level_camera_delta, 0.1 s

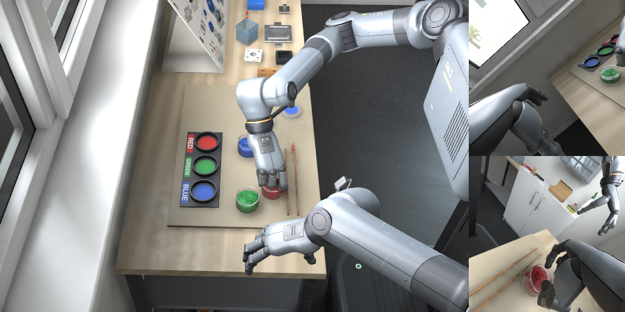R 87 1003 782, 0 100 -1, 26 -1 -97, 11, tips 17 27 108, 26 66 109, 6 44 74, -13 40 66. L 88 907 518, -1 100 0, 100 1 -8, 96, tips 17 13 122, 29 -106 123, 6 -107 125, -18 -107 121. Camera 1818, 0 76 65, 100 0 0

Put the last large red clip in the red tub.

R507490515500491500500t500500500i500500500m500500501r500500500 L500500500
